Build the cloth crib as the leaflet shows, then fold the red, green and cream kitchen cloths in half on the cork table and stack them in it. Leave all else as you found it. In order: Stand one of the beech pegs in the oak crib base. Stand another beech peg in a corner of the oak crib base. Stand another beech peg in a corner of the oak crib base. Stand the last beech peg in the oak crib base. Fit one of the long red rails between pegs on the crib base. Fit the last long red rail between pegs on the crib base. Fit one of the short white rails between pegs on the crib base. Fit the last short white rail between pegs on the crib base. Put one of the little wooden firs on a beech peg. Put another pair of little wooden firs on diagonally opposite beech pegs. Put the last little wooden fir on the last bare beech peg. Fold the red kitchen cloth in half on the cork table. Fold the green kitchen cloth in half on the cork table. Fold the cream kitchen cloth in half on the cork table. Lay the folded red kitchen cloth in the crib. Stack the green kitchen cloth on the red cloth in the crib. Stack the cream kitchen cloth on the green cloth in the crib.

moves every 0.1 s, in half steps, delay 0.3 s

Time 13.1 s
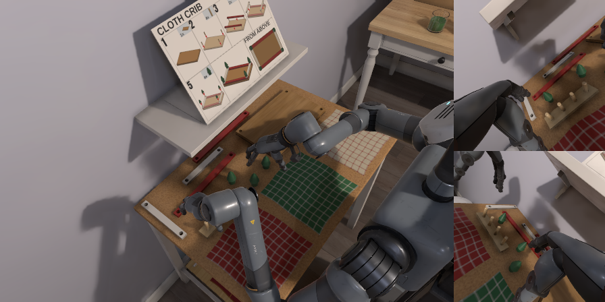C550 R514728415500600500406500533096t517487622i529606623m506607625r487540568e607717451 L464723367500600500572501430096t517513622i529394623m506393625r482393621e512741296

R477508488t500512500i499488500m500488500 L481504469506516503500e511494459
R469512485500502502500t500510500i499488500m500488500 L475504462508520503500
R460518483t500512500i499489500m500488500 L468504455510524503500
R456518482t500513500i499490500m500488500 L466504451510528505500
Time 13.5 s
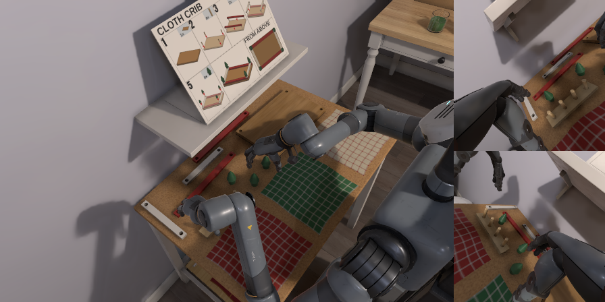C550 R511729414500600500406500533079t517499624i528594625m506595625r487540567e606717451 L462723364498600502567503426096t517513622i529394623m506393625r482393621e512740292

R456518480502500502500t500506500i500499500m500499500r500500499 L465506447510528505500
R456518480502502504500t501517498i499493499m500493499r500500497 L465504447510528505500
R456518480t500501500i500497500m500497500r500501500 L465506449510528505500
R458518482t500505499i500495499m500495499 L466506451510528505500
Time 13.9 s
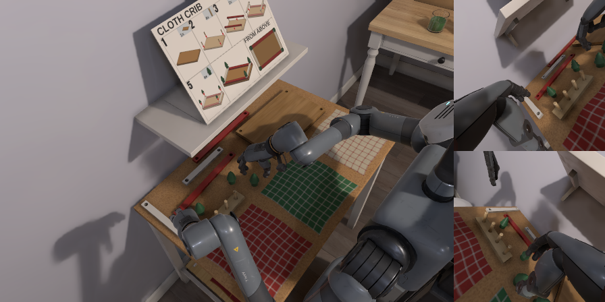C550 R502733409499600501406499534049t517514624i527580625m506580625r487540567e598717446 L454724353496599511549512414096t517513622i529394623m506393625r482393621e516741286

R458518480500500502500t499495500i500501500m500500501r500500501 L465506449510528505500
R460516481500502502500i500501500 L468504453510526505500
R467514485500502502500 L472502460508522505500
R475510490 L479502470504516504500
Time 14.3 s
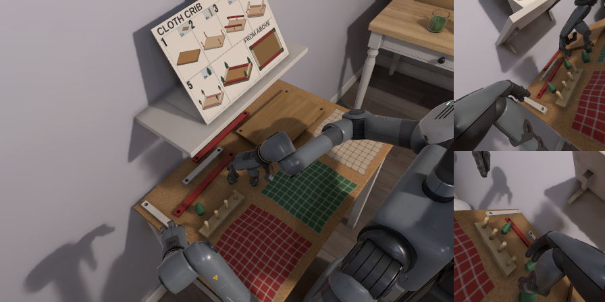C550 R492737405498600501406498535040t517519623i526576624m506576624r487541567e591716441 L447726342495598520530520407096t517513622i529394623m506393625r482393621e517740284

R481506494 L484502477504512502500
R490504495m500500499 L491500487
R496502496500500502500
hold
